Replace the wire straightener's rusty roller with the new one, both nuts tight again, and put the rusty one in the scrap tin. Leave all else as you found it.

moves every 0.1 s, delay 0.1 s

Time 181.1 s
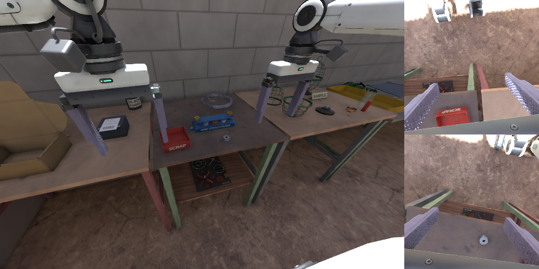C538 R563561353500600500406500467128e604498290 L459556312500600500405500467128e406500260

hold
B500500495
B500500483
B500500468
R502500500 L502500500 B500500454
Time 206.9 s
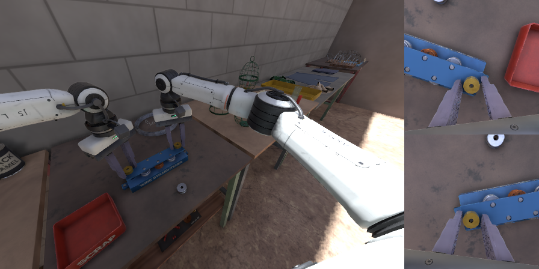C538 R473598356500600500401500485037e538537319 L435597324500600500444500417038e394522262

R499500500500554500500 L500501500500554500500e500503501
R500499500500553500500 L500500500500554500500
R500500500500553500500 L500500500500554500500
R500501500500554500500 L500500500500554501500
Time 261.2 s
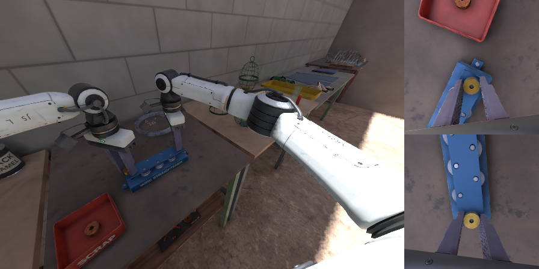C538 R473598356500600500464500593029e538538319 L434598324500600500406500533039e393528262

L501500501500501500500
R500500500500500500500 L501500500
hold
hold
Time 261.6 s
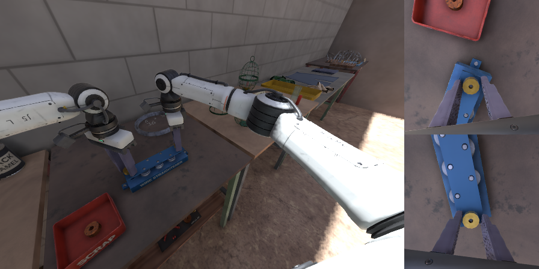C538 R473598357500600500467500594037e538538319 L435598324500600500407500536038e393528262

hold
R500500500500490500500e500497500 L500500500500490500500
R500500500500478500500 L500500500500478500500
R500500500500465500500 L500500500500465500500
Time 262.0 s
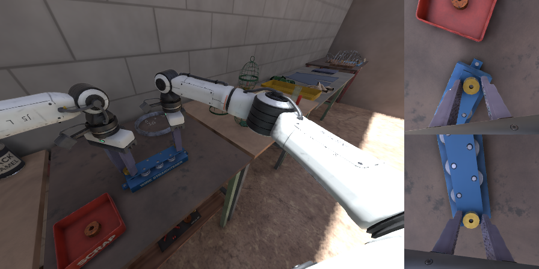C538 R473598357500600500452500588037e538537319 L435598324500600500402500520038e393527262

R500500500500454500500 L500500500500454500500
R500500499500450500500e501497500 L500500500500450500500e501495500
R500500500500449500500 L500500500500449500500
R500500500500449500500 L500500500500449500500
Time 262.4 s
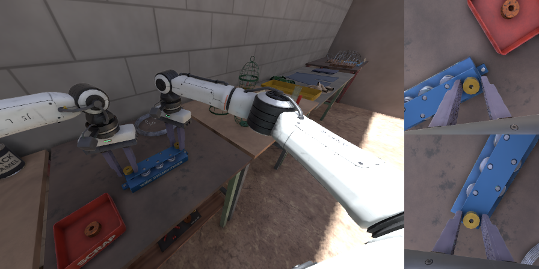C538 R473598356500600500409500541037e538537319 L435598324500600500410500457038e393526262

R500500500500449500500 L500500500500449500500
R500500500500449500500 L500500500500449500500e501493499
R500500500500449500500 L500500500500449500500
R500500500500449500500e500497500 L500500500500449500500
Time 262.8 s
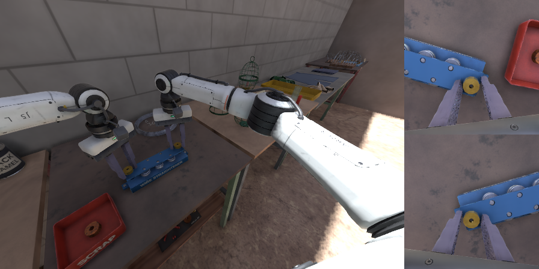C538 R473598356500600500411500455037e538538319 L435598324500600500476500403038e394524262

R500500500500449500500 L500500500500449500500
R500500500500449500500 L500500500501449500500
R500501500500449500500 L500500500501449500500
R500500500500449500500 L500499500500449500500
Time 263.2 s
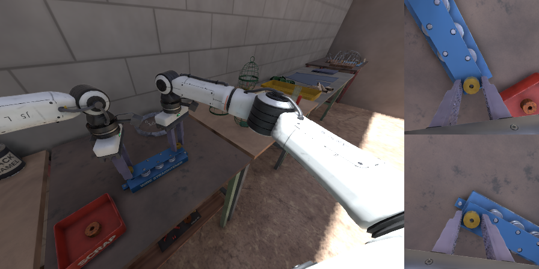C538 R473598356500600500469500405037e538538319 L435599324500600500552500415038e394522262

R500500500500449500500e500497500 L500500500500449500500e503493500
R500500500500449500500 L500500500500449500500
R500499500501449500500 L500500500500449500500
R500500500501449500500 L500500500500449500500
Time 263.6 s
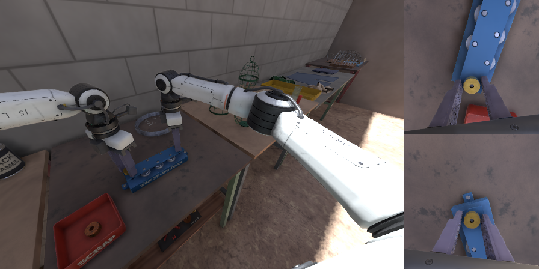C538 R473598356500600500545500411037e538537319 L435598324500600500597500477038e395519262

R500500501500449500500 L500500500500449500500e503492499
R500500500500449500500e500497500 L500500500500449500500
R500500500500451500486 L500500500500452500486
R500500500500467500500 L500499501501467500500
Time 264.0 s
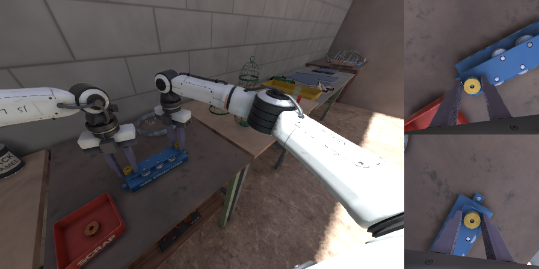C538 R473598356500600500592500460037e538537319 L435598324500600500590500543038e396517262

R500500500500484500500 L500500500500484500500
R500500500 L500500499500494500500
L500500500
hold
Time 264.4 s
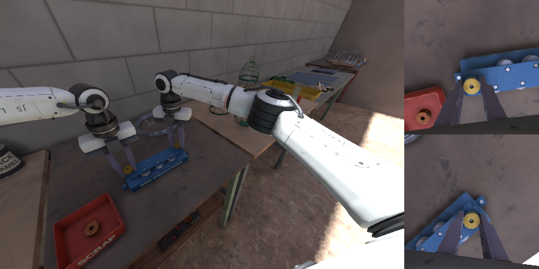C538 R473598356500600500598500482029e538537319 L435598324500600500577500564030e396515261

R500500500500501500493 L500500500500502500500
R500500500500510500504 L500500500500511500492
R499500500500521500500 L500500500500521500500
R499500500500535500500 L500500500500534500500
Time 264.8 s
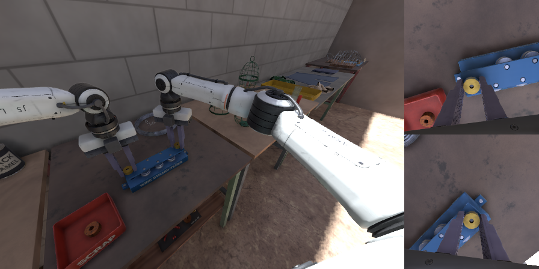C538 R473598356500600500594500466029e538537319 L435598324500600500587500550030e396516262

R499500500500546500500e502498499 L500500500500546500500
R499500500500550500500 L500500500500551500500
R499500500500551500500 L500500500500551500500
R499500500500551500500 L499500500500551500500
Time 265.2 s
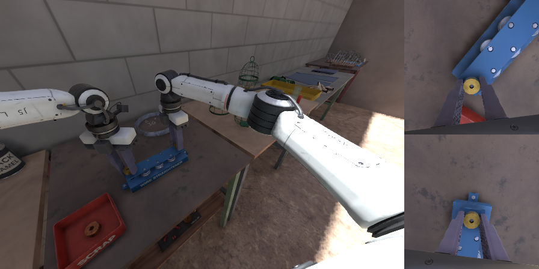C538 R473598356500600500546500411029e538537319 L435598324500600500597500478030e395520262

R499500500500551500500e500499500 L499500500500551500500e499503500
R499500500500551500500 L499500500500551500500
R499500500500551500500 L499500500500551500500
R499500501500551500500 L499500500500551500500
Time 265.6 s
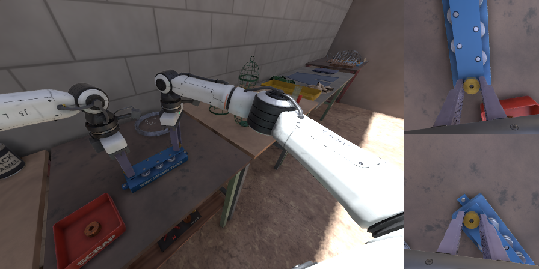C538 R473598356500600500470500405029e538537319 L435598324500600500553500415030e394522262

R499500501500551500500e500498500 L499500500500551500500e499503500
R499500501500551500500 L499500500500551500500
R499500501501551500500 L499500500500551500500
R499500501501551500500 L499500500500551500500
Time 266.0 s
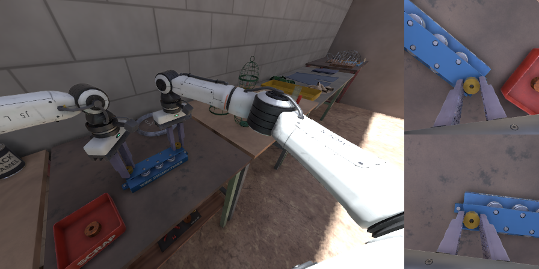C538 R473598356500600500411500454029e538537319 L435598324500600500477500403030e394524262

R499500501500551500500e499499500 L499501500500551500500e499504500
R499500501500552500500 L499501500500551500500
R500500501500552500500 L499501500500551500500
R500500501500551500500 L499501500500551500500
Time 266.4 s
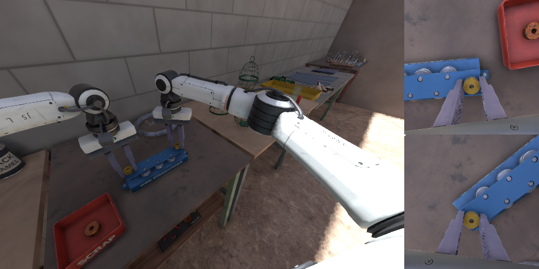C538 R473598356500600500405500531029e538538319 L435598324500600500415500448030e393526262

R500500501500551500500e500499500 L499501500501551500500
R500500501500551500500 L499501500500551500500
R500500501500548500510 L499501500500548500510
R500500501500533500508 L499501500500533500508
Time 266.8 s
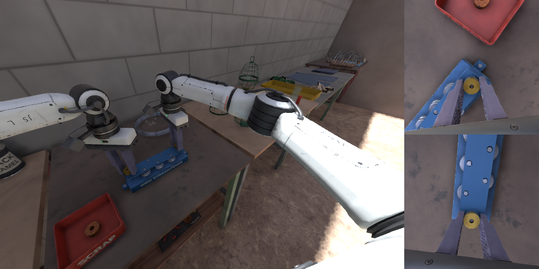C538 R473598356500600500453500588029e538538319 L435599324500600500402500522030e393528262

R500500501500516500500 L499501500500516500500
R500501500500506500500 L499501500500506500500
hold
L501500500
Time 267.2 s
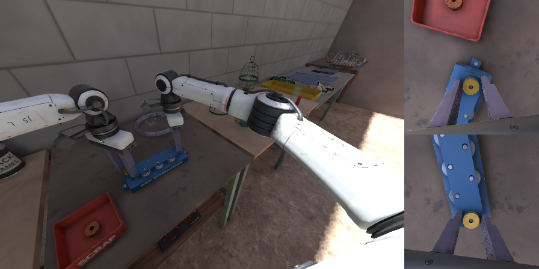C538 R473598357500600500467500594037e538538319 L435599324500600500407500536038e393529262

hold
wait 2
R500500500500490500500 L500500500500490500500
R500500500500478500500e499496500 L500500500500478500500e501495500
R500500500500465500500 L500500500500465500500
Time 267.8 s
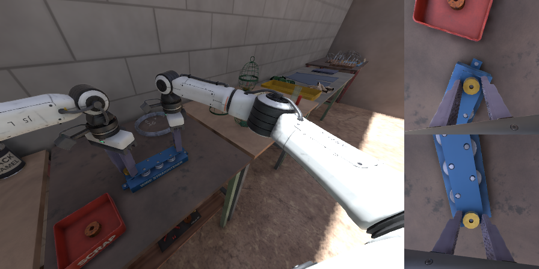C538 R473598356500600500456500590037e538538319 L435599324500600500403500525038e393528262

R500499500500454500500 L500499500500454500500
R500500499500450499500 L500500500500450500500
R500500499500449499500 L500500500500449500500
R500500500500449500500e500497500 L500500500500449500500e501493499
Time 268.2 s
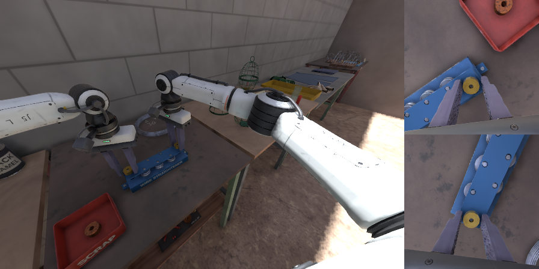C538 R473598356500600500413500550037e538538319 L435599324500600500406500466038e393527262

R500500500500449500500 L501499500500449500500
R500500500500449500500 L501500500500449500500
R500500500500449500500 L500500500500449500500
R500500500500449500500 L499500500500449500500
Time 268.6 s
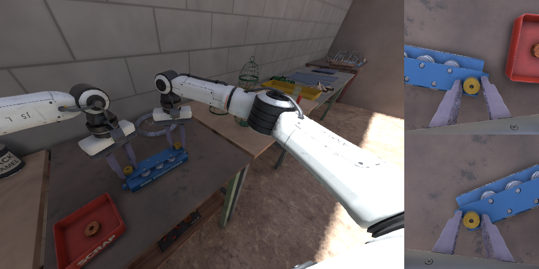C538 R473598356500600500407500464037e538538319 L435598324499600500466500406038e394524262

R500500500500449500500e499497500 L500500500500449500500
R500500500500449500500 L500500500500449499500e501494499
R500499500500449500500 L500499500501448500500
R500500500500449500500 L500499500501448500500
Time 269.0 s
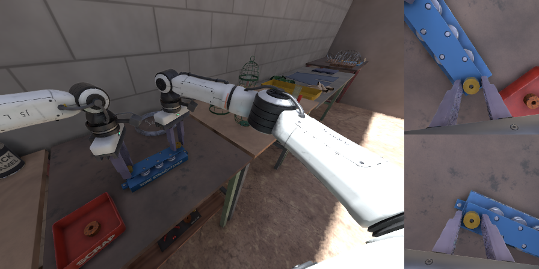C538 R473598356500600500451500413037e538536319 L435598324500600499534500406038e394522262

R500501500500449500500 L500501500500449500500
R500500500500448500500 L500500501500449500500
R500500500500448500500e499499500 L500499500500449500500
R500500500501449500500 L500500499500449500500
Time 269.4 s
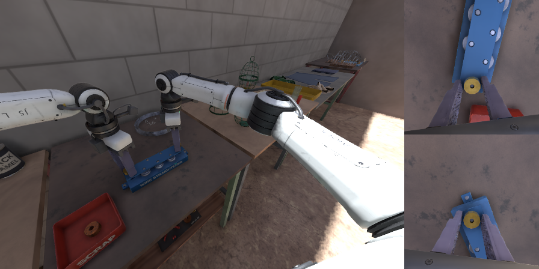C538 R473598356500600499537500407037e538537319 L435598325500600500595500468038e395519262

R500500500501449500500 L500500500500449500500
R500501500500449500500 L500501500500449500500
R500500500500452500486e499497500 L500500500500452500485e504492499
R500500500500468500500 L501499500500468500500
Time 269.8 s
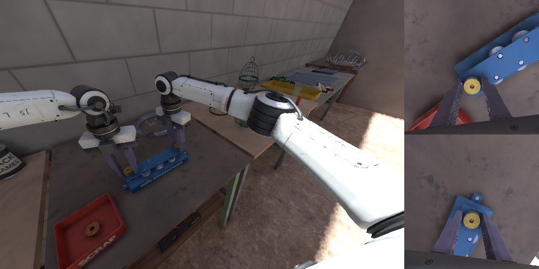C538 R473599356500600500592500460037e538537319 L435599324500600500590500544038e396517262

R500499501500485500500 L500499500500485500500
R500499500500494500500 L499500500500494500500
R500500500
hold
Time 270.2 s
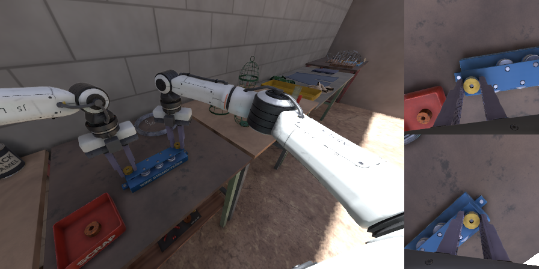C538 R473598357500600500598500482030e538536319 L435598324500600500577500563030e396516262

R499500500500502500500 L499501500500502500492
R499500500500510500492 L500501500500510500500
R499500500500521500500 L500501500500521500500
R499500500500535500500 L500501500500535500500
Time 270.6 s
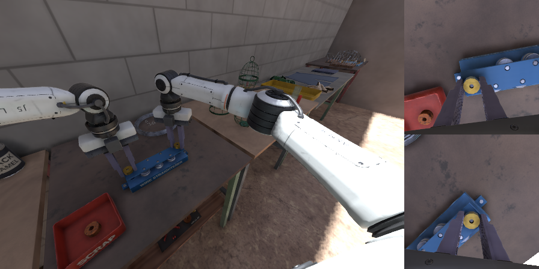C538 R473598357500600500596500471030e538537319 L435598324500600500584500554030e396516262

R499500500500546500500e501499500 L500501500500546500500e498504500
R499500500500550500500 L499501500500550500500
R499500500500551500500 L499501500500551500500
R499500500500552500500 L499501500500551500500
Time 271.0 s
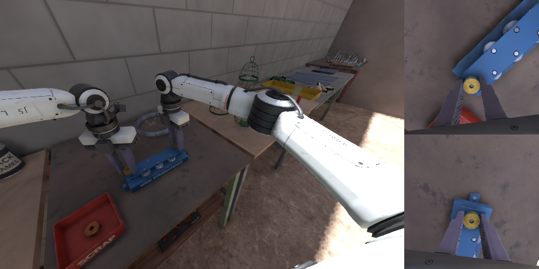C538 R473598357500600500556500417030e538537319 L435598324500600500599500488030e395519262

R499500500500552500500e500498500 L500501500500551500500e498504499
R499500500500552500500 L499501500500551500500
R499500500500552500500 L499501500500551500500
R499500501500552500500 L499501500500551500500
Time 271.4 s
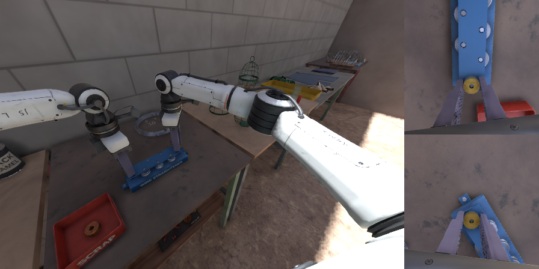C538 R473598356500600500480500402030e538537319 L435598324500600500561500421030e394521262

R499500501500551500500e500499500 L499501500500551500500e499503500
R499500501500551500500 L499501500500551500500
R499501501500552500500 L499501500500551500500
R499501501501552500500 L499501500500551500500
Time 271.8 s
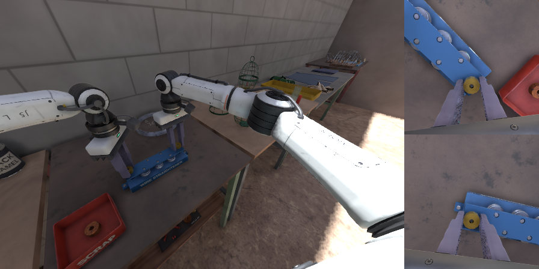C538 R473598356500600500422500437030e538537319 L435598324500600500497500400030e394523262

R499501501501552500500e501499500 L499501500500551500500
R499501501500552500500 L499501500500551500500
R500501501500552500500 L499501500500552500500
R500501501500551500500 L499501500500551500500
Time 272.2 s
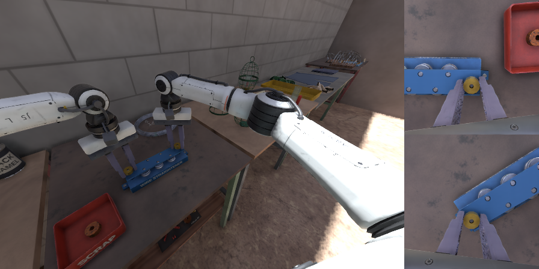C538 R473599356500600500401500511030e538538319 L435598324500600500427500432030e393525262

R500501501500551500500e499498500 L499501500500551500500e499504500
R500501501500551500500 L499501500500551500500
R500501501500549500510 L499501500500548500510
R500501501500533500508 L499501500500533500508
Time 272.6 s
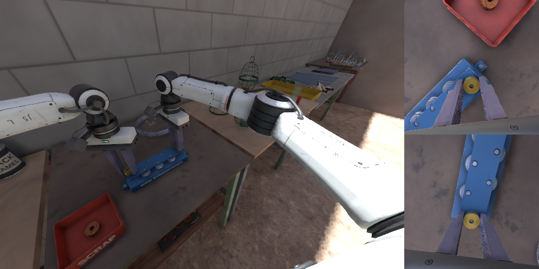C538 R473599356500600500445500584030e538538319 L435598324500600500401500513030e393528262

R500501501500516500500 L499501500500516500500
R500501501500506500500 L499501500500506500500
hold
hold
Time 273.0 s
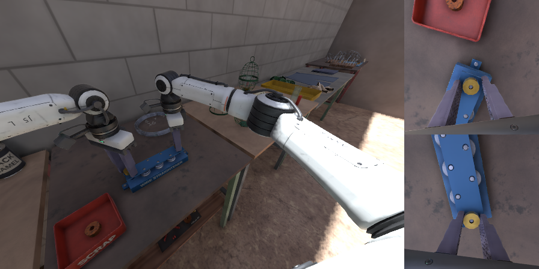C538 R473599356500600500467500594030e538538319 L435599324500600500407500536038e393528262

hold
hold
hold
R500499499500490500500 L501500500500490500500
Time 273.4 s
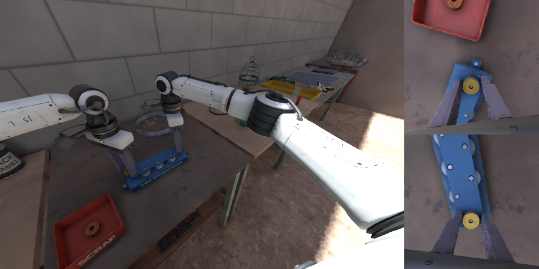C538 R473599357500600500467500594038e538538319 L435599324500600500407500536038e393528262

R500499499500478500500 L501500500500478500500
R500500500500465500500 L500500500500465500500
R500500500500454500500e499497500 L500500500500454500500e501493499
R500500500500450500500 L500500500500449500500
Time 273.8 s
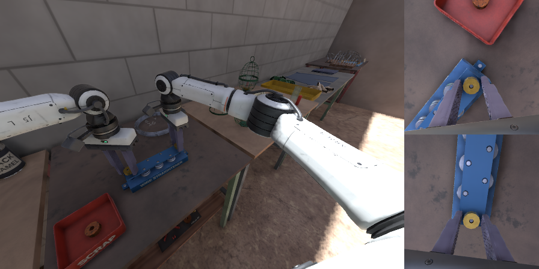C538 R473599356500600500431500573038e538539319 L435599324500600500400500495038e393528262

R500500500500449500500 L500500500500449500500
R500500500500449500500 L500500500500449500500
R500500500500449500500e500497500 L500500500500449500500
R500500500500449500500 L500500500500449500500
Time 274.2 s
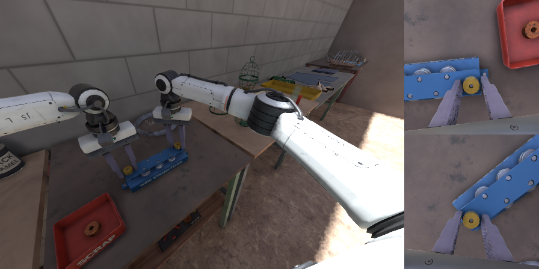C538 R473598356500600500400500493038e538537319 L435598324500600500441500419038e394525262

R500499500500449500500 L500500500500449500500
R500500500500449500500 L500500500500449500500
R500500500500449500500e500498500 L500500500500449500500e501493499
R500500500500449500500 L500500500500449500500
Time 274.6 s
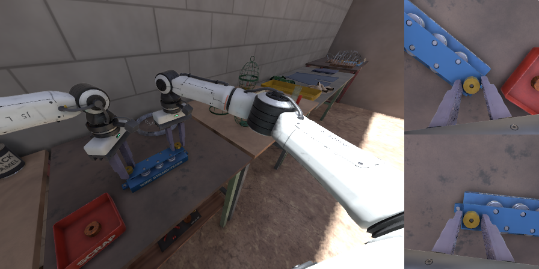C538 R473598356500600500427500431038e538538319 L435598324500600500506500400038e394524262

R500500500501449500500 L500500500501449500500
R500500500500448500500 L500500500501449500500
R500500500500449500500e499497500 L500499500500449500500
R500500500500449500500 L500500500500449500500e503492500
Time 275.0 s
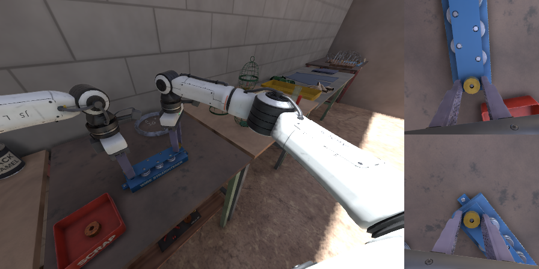C538 R473598356500600500508500400038e538537319 L435598324500600500581500441038e395521262

R501499500500449500500 L500500500500449500500
R500499500500449500500 L500500500500449500500
R500500500500449500500 L500500500500449500500
R500501500500449500500 L500500500500449500500
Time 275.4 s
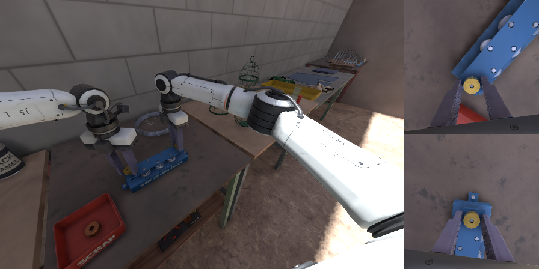C538 R473598356500600499576500435038e538537319 L435599324500600500599500516038e396518262

R500500500501452500481e502498500 L500500500500452500481e503492499
R500500500501467500500 L500500500500467500500
R500499500500484500500 L500500500501484500500
L500500500
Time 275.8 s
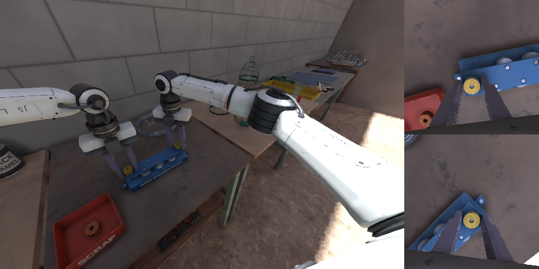C538 R473598356500600501598500479038e538536319 L435598324500600500579500561038e396516262

R500500500500499500500 L500500500500499500500
hold
R500501500500501501500 L500500500499502500500
R500501500500510501500 L500500500500510500500
